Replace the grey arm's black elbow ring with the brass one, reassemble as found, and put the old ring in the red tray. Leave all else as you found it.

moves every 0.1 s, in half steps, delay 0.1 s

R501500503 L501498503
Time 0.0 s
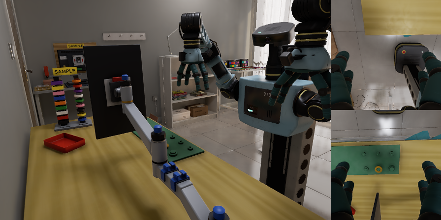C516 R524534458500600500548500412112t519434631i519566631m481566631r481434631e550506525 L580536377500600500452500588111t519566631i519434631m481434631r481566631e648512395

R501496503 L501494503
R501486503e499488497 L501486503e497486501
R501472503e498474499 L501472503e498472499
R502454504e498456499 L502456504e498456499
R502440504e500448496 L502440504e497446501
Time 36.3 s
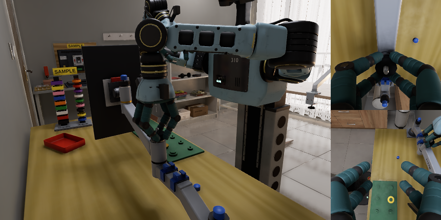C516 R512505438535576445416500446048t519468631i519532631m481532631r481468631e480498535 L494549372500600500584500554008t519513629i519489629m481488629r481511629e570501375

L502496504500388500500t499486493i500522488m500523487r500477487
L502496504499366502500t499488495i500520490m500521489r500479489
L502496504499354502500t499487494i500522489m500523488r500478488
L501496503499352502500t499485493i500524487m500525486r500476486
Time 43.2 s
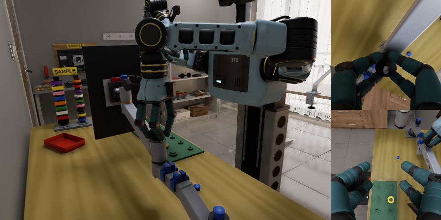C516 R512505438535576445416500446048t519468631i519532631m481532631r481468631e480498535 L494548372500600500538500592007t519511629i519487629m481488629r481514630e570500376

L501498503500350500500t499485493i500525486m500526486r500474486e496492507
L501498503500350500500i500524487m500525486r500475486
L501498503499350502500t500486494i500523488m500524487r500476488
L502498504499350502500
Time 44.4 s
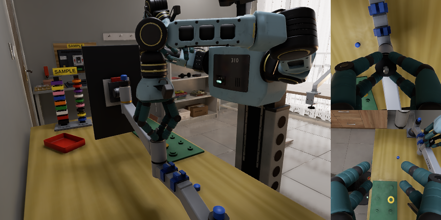C516 R512505438535576445416500446048t519468631i519532631m481532631r481468631e480498535 L494548372500600499410500456008t519511629i519487629m481488630r481514630e570496377

L501500503502350501500
L501500503501350503500
L502500501499350502500t499488495i500520490m500521489r500478489
L502498501500350500500t499487495i500522489m500522488r500477488
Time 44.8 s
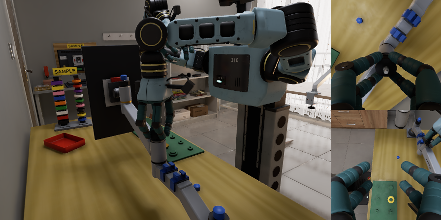C516 R512505438535576445416500446048t519468631i519532631m481532631r481468631e480498535 L493548372500600500470500405008t519512629i519487629m481488630r481514630e570494378

L502500501500350500500m500523488e495484511
L501500503500350500500
L503500502499358502500i500521489m500522488
L503500502499396502500t500488495i500520490m500521489r500479489
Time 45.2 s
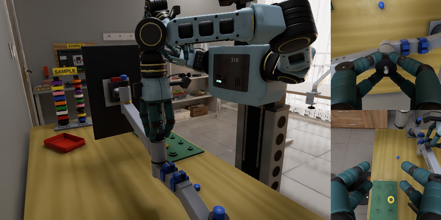C516 R512505438535576445416500446048t519468631i519532631m481532631r481468631e480498535 L493548372500600499548499413007t519511629i519488629m481488630r481514630e570491379

hold
L502500501502474501500t500489495i500519491m500520490r500480490
Li500518491m500519490
Lt499490496r500481491
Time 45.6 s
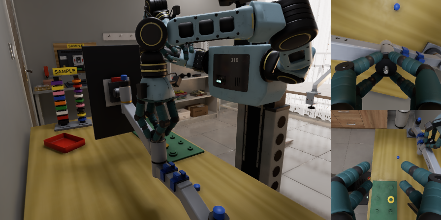C516 R512505438535576445416500446048t519468631i519532631m481532631r481468631e480498535 L493548372500600500576500435007t519511629i519488629m481488630r481514630e570490380

hold
Lt499492497i500514494m500514494r500485494
L502498501500502500500t500497499i500505498m500505498r500495498
L502498501500506500500t500501500i500499500m500499500r500501500
L502498501499522502500t500503500i500497500m500497500r500503500
L502498501499542502500t500505500i500496500m500496500r500505500
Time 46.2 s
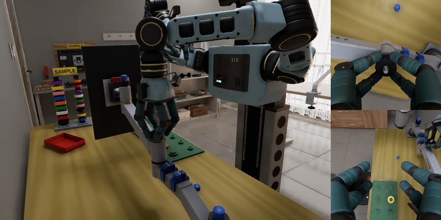C516 R512505438535576445416500446048t519468631i519532631m481532631r481468631e480498535 L494548372500600500576500435010t519513630i519486630m481487630r481515630e570490380

L503498502500576500500t500513500i500488500m500487500r500512500
L503498502498606499500t500515501i500486501m500484501r500513501
L502498501498628499500t500510501i500491501m500489501r500507501
L501500503498638499500t500503501i500497501m500496501
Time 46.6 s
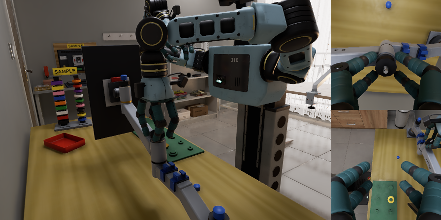C516 R512505438535576445416500446048t519468631i519532631m481532631r481468631e480498535 L494548372500600500550500413032t519524630i519476630m481476630r481525630e570491379

L501500503500642500500
L502500501500644500500m500501500e497510498
L503498502500646500500
L503498502498646499500
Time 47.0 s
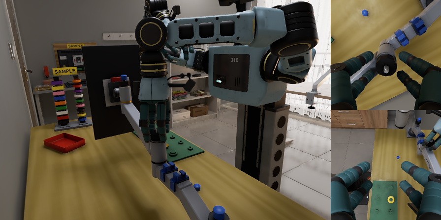C516 R512505438535576445416500446048t519468631i519532631m481532631r481468631e480498535 L493548372500600500477500403038t519528631i519473631m481472631r481527631e570493378

L503498502498646499500
L502498501498644499500
L502500501500644500500
L502500501500644500500
